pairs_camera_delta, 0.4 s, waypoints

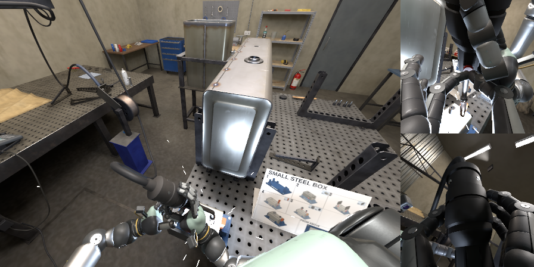R -90 206 483, -60 -80 -5, 79 -59 -16, 66, tips 0 -42 144, 23 39 146, 0 42 147, -23 35 147. L -72 279 538, 92 -39 4, 26 52 -82, 0, tips 0 9 144, 23 -78 145, 0 -1 145, -23 -78 145. Base. Head -20 41. Camera 870, 0 -75 -66

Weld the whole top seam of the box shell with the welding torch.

R: position x=+4 y=+0 z=-4 rotation rx=+0.1 ry=-1.2 rz=+0.8 grip=-15 thumb thumb_x=+0 thumb_y=+34 thumb_z=-9 index index_x=+0 index_y=-16 index_z=-3 middle middle_x=+0 middle_y=-19 middle_z=-3 ring ring_x=+0 ring_y=-19 ring_z=-4 | L: position x=+7 y=-1 z=-2 rotation rx=+0.1 ry=+0.1 rz=-0.1 thumb thumb_x=+0 thumb_y=-28 thumb_z=-18 index index_x=+0 index_y=-1 index_z=+0 middle middle_x=+0 middle_y=+39 middle_z=-30 ring ring_x=+0 ring_y=-1 ring_z=+0 | base forward=+0 left=+0 turn_left=+0.0
